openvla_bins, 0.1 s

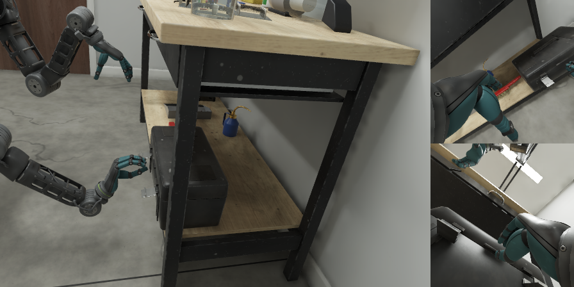R -248 74 1071, 97 -17 18, -5 -86 -51, 16, tips 15 31 125, 21 62 125, 4 63 125, -12 63 122. L -388 -250 1188, -14 87 47, -96 0 -29, 96, tips 15 12 123, 21 -106 124, 4 -106 125, -13 -107 122. Base. Camera 722, 14 -87 -47

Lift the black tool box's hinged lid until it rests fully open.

131 127 129 128 128 128 43 128 128 128 128 128 128 128 128 128 128 128 128 128 128 128 128 128 128 255 128 128 128 128 128 128 128 128 128 128 128 128 128 128 128
